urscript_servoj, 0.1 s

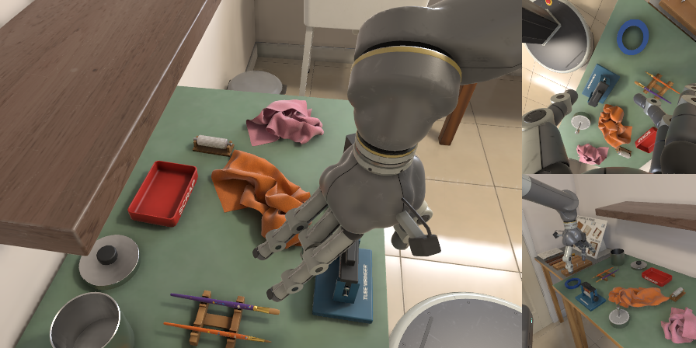R joints -27 4 10 111 -22 77 -32, 410 262 203, -1 0 -100, 67 74 0, 99, tips 0 -68 176, 30 123 159, 0 55 178, -30 123 159. Torso joints 624. Camera 357 585 677, 36 -58 -73, -86 -51 -2
servoj([-0.4789, 0.0710, 0.1682, 1.9445, -0.3844, 1.3353, -0.5647])
rq_move(89)
set_thumb([0.000, -0.068, 0.176])
set_index([0.030, 0.123, 0.159])
set_middle([0.000, 0.055, 0.178])
set_ring([-0.030, 0.123, 0.159])
set_torso([0.624])

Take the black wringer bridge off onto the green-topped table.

servoj([-0.4472, 0.0733, 0.1306, 2.0097, -0.3524, 1.2509, -0.3876])
rq_move(120)
set_thumb([0.000, -0.059, 0.176])
set_index([0.030, 0.124, 0.157])
set_middle([0.000, 0.043, 0.178])
set_ring([-0.030, 0.124, 0.157])
